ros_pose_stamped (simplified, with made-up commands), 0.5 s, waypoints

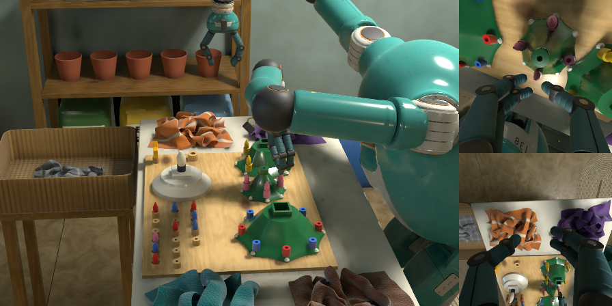R 462 -443 964, 0 0 -100, -100 -1 0, 47, tips 0 -32 145, 12 32 147, -12 31 147. L 348 -27 840, -15 20 -97, 22 -95 -23, 17, tips 0 18 144, 12 -21 146, -12 -12 144. Base. Camera 631 1543 1714, -9 -88 -47, -100 9 1
right_pose: {position: {x: 0.4621, y: -0.4433, z: 0.9643}, orientation: {x: 0.710, y: -0.704, z: 0.000, w: 0.000}}
right_gripper: {position: 0.0466}
right_thumb: {thumb_x: 0.0000, thumb_y: -0.0322, thumb_z: 0.1453}
right_index: {index_x: 0.0115, index_y: 0.0318, index_z: 0.1467}
right_middle: {middle_x: -0.0115, middle_y: 0.0312, middle_z: 0.1465}
left_pose: {position: {x: 0.3484, y: -0.0273, z: 0.8404}, orientation: {x: -0.984, y: -0.121, z: 0.064, w: 0.110}}
left_gripper: {position: 0.0175}
left_thumb: {thumb_x: 0.0000, thumb_y: 0.0181, thumb_z: 0.1439}
left_index: {index_x: 0.0115, index_y: -0.0213, index_z: 0.1464}
left_middle: {middle_x: -0.0115, middle_y: -0.0118, middle_z: 0.1443}
base: {forward: 0.0000, left: 0.0000, turn_left: 0.000}

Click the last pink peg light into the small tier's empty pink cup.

right_pose: {position: {x: 0.4625, y: -0.4432, z: 0.9641}, orientation: {x: 0.707, y: -0.708, z: 0.001, w: 0.000}}
right_gripper: {position: 0.0475}
right_thumb: {thumb_x: 0.0000, thumb_y: -0.0320, thumb_z: 0.1450}
right_index: {index_x: 0.0115, index_y: 0.0322, index_z: 0.1467}
right_middle: {middle_x: -0.0115, middle_y: 0.0307, middle_z: 0.1464}
left_pose: {position: {x: 0.4220, y: 0.0216, z: 0.8698}, orientation: {x: -0.958, y: -0.273, z: 0.048, w: 0.072}}
left_gripper: {position: 0.0254}
left_thumb: {thumb_x: 0.0000, thumb_y: 0.0217, thumb_z: 0.1451}
left_index: {index_x: 0.0115, index_y: -0.0215, index_z: 0.1469}
left_middle: {middle_x: -0.0115, middle_y: -0.0212, middle_z: 0.1470}
base: {forward: -0.0004, left: -0.0002, turn_left: 0.000}
